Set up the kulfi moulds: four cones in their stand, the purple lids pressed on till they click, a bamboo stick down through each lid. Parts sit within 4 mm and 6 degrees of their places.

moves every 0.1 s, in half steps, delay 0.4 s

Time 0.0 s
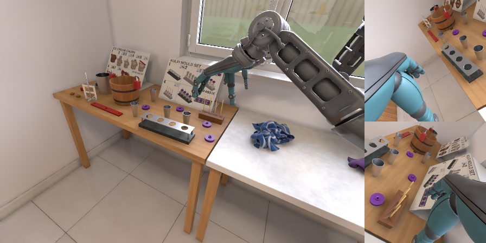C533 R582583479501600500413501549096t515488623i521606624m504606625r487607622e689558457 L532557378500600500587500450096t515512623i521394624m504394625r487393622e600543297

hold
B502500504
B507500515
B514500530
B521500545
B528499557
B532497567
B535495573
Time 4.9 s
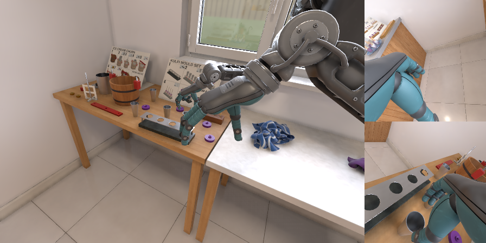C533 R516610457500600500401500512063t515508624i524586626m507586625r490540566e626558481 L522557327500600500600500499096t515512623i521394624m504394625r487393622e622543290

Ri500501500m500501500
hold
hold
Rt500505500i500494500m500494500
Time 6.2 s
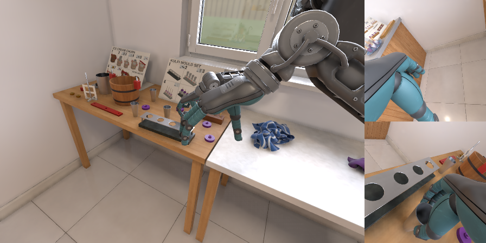C533 R516621457500600501401500513039t515519625i524573626m506573625r490540566e626558479 L522557327500600500600500499096t515512623i521394624m504394625r487393622e622543290

Rt502521495m500489497r500500497
Rt501516497i499490498m500492498r500500497
Rt501512498i499492499m500493499r500500497
Rt500509498i499494499m500495499r500501497
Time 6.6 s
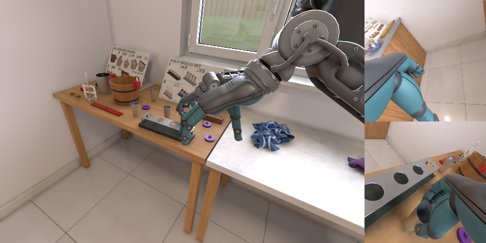C533 R516621457500600501401500513035t515522624i524572625m506571625r490540564e626558479 L522557327500600500600500499096t515512623i521394624m504394625r487393622e622543290

Rt500507499i499495499m500497499
R500496500t500505499i500497499m500498499r500501498
R500480500500496500500t501504500i500497500r500501500
R501462498500492500500r500500501
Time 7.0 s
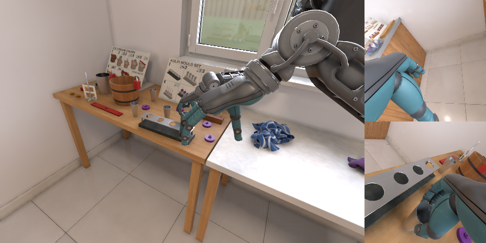C533 R516621457500600501401500513036t515520624i524572625m506571625r490540560e626558479 L522557327500600500600500499096t515512623i521394624m504394625r487393622e622543290

R500446494500482500500t501508499i499496499m500497499
R499440485500472500500i499496499
R497442472500468500500t500506499i499497499m500498500
R495450458500466500500
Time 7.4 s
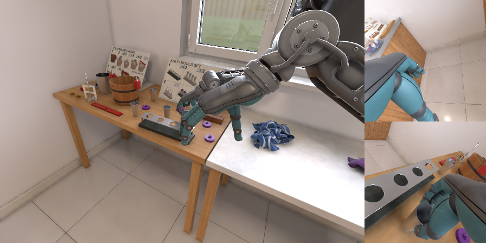C533 R516618457500600500401500511038t515519625i524572625m506572625r490542558e626558480 L522557327500600500600500499096t515512623i521394624m504394625r487393622e622543290

R495462446498466499500t500507499i500496500
R495474439498466499500m500497499r500501500
R494484435500466500500r500501499
R492490434500466500500t501506499
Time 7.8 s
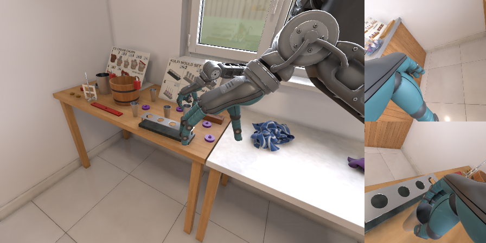C533 R516607453500600501400500492037t515519625i524572625m506572625r490541559e625556486 L522557327500600500600500499096t515512623i521394624m504394625r487393622e622543290

R492496441500470500500t501505499i499497499m500498499r500500501
R496502450500476500500t501504499r500499502
R497504470t500503500i499498500m500499500
R499502489498496499500t500506500i500497500m500498500r500499502
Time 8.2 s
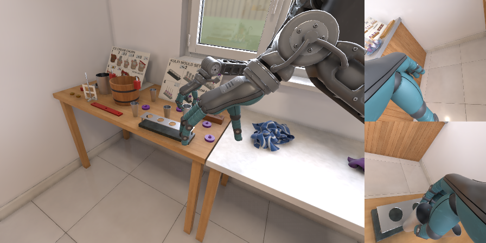C533 R515602440499600500405500468037t515519625i524572626m506571625r490542559e619555488 L522557327500600500600500499096t515512623i521394624m504394625r487393622e622543290

Rt500511498i500495499m500496499r500500501
R499500502t501512498i499494499m500495499r500501498
R500504500t501507499i499496499m500497499
R499520497t501505499
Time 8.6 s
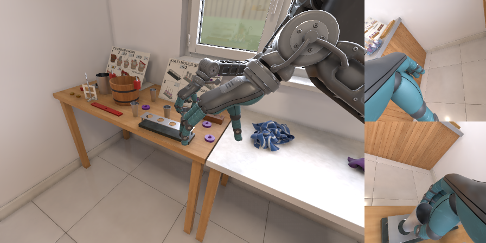C533 R514602431500600500411500455038t515519625i523572626m506572625r490541560e613554487 L522557327500600500600500499096t515512623i521394624m504394625r487393622e622543290

R499538497t500504499i500497499m500498499
R499548497t500503500m500499500r500499501
R500550500t500506500r500499502
R500546500t501510498i499495499m500497499
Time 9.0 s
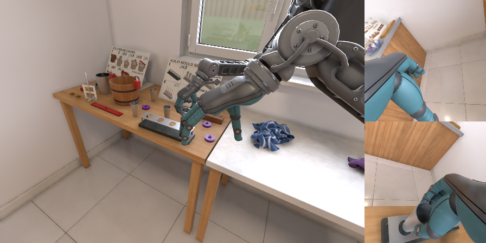C533 R513602432500600500411500455037t515520624i524572626m506571625r490542559e613554487 L522557327500600500600500499096t515512623i521394624m504394625r487393622e622543290

R500540500t501512498i499494499m500495499r500501499
R500522500t501509498i499495499m500496499r500501497
Rt500508499
Rt500507499m500497499
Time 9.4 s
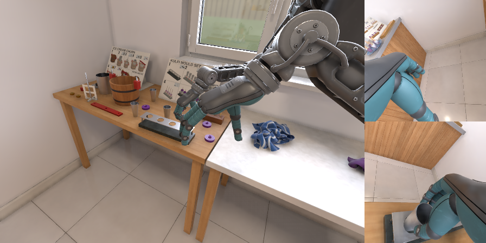C533 R513612431500600500411500455038t515519625i524572625m506572625r490541560e614555485 L522557327500600500600500499096t515512623i521394624m504394625r487393622e622543290

hold
Rt500505499i500497499m500498499
Rt500502500i500499500m500499500
Rt500499500i500501500m500501500
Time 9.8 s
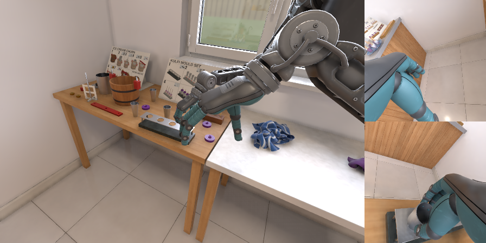C533 R513616431500600500411500455037t515520624i524572625m506571625r490542557e614555484 L522557327500600500600500499096t515512623i521394624m504394625r487393622e622543290

Rt500497500i500503500m500503500
Rt500495500i500505500m500505500
Rt500487500i500514500m500514500r500499504
Rt500490500i500512500r500499505
Rt500494500r500499506
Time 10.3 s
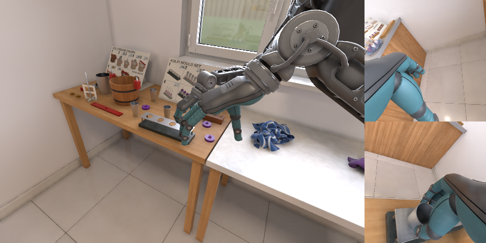C533 R513616431500600500411500455039t515518624i524573625m506572625r490542557e614555484 L522557327500600500600500499096t515512623i521394624m504394625r487393622e622543290

Ri500502500r500499505
hold
hold
Rr500500501
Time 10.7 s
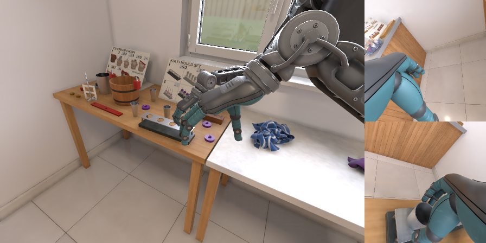C533 R513616431500600500411500455063t515507625i524585625m506585625r490541561e614555484 L522557327500600500600500499096t515512623i521394624m504394625r487393622e622543290

R500498500
R500482500
R497462503
R485450525500504500500
R468450551500508500500
R454468575500512500500
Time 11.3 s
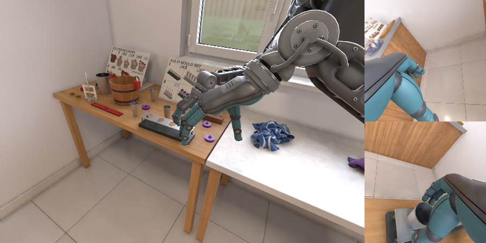C533 R513616431500600500411500455064t515507625i524586625m506586625r490540566e614555484 L522557327500600500600500499096t515512623i521394624m504394625r487393622e622543290

R445488589500512500500
R443504595501512498500
R440506596500512500500
R440510596500514500500
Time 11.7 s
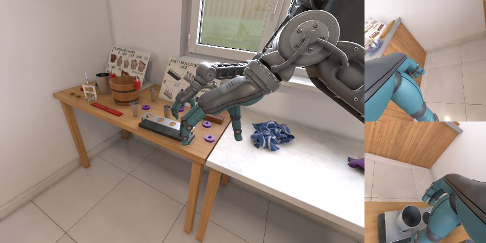C533 R511607436500600500409500458064t515507625i524586625m506586625r490540566e612554487 L522557327500600500600500499096t515512623i521394624m504394625r487393622e622543290

R444516593502514501500
R454524575502510501500
R467528554500506500500
R484520528500504500500
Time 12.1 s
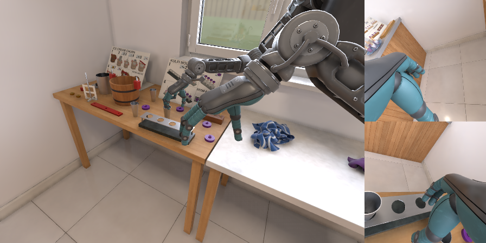C533 R499606455500600500406500466064t515507625i524586625m506586625r490540566e606550492 L522557327500600500600500499096t515512623i521394624m504394625r487393622e622543290

R494506511
hold
hold
R500520500499500502500t500504500i500496500m500496500
